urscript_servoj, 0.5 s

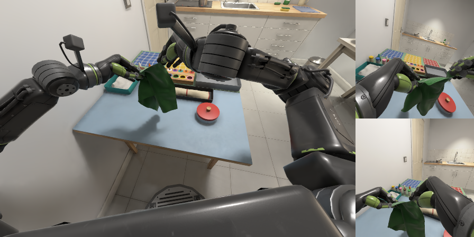R joints 88 34 -62 131 38 -88 109, 466 -13 336, 44 58 -68, 90 -25 36, 0, tips 12 51 122, 22 46 124, 3 50 126, -12 47 122, -28 49 110. L joints 67 54 -54 120 61 -45 84, 504 71 275, 13 -82 -56, -98 -3 -18, 0, tips 12 -40 124, 21 -49 125, 2 -51 125, -13 -47 121, -28 -49 109. Torso joints 336. Base. Camera 96 -10 518, 60 -9 -79, -14 -99 0
servoj([1.5327, 0.5974, -1.0895, 2.2919, 0.6605, -1.5376, 1.9106]) # right
rq_move(255) # right
set_thumb([0.012, 0.051, 0.122]) # right
set_index([0.022, 0.046, 0.124]) # right
set_middle([0.003, 0.050, 0.126]) # right
set_ring([-0.012, 0.047, 0.122]) # right
set_little([-0.028, 0.049, 0.110]) # right
servoj([1.1654, 0.9414, -0.9352, 2.0979, 1.0714, -0.7807, 1.4675]) # left
rq_move(255) # left
set_thumb([0.012, -0.040, 0.124]) # left
set_index([0.021, -0.049, 0.125]) # left
set_middle([0.002, -0.051, 0.125]) # left
set_ring([-0.013, -0.047, 0.121]) # left
set_little([-0.028, -0.049, 0.109]) # left
set_torso([0.336])
set_base([0.000, 0.000, 0.0000])

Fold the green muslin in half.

servoj([1.6920, 0.5215, -1.1252, 2.1717, 0.7884, -1.5802, 1.7519]) # right
set_thumb([0.020, 0.084, 0.101]) # right
set_index([0.018, 0.025, 0.113]) # right
set_middle([0.005, 0.035, 0.119]) # right
set_little([-0.028, 0.050, 0.110]) # right
servoj([1.0611, 0.9474, -0.9247, 2.0865, 1.1348, -0.6000, 1.5237]) # left
set_thumb([0.020, -0.077, 0.103]) # left
set_index([0.018, -0.027, 0.114]) # left
set_middle([0.005, -0.040, 0.120]) # left
set_ring([-0.013, -0.047, 0.122]) # left
set_little([-0.028, -0.050, 0.109]) # left
set_base([0.000, 0.000, 0.0001])
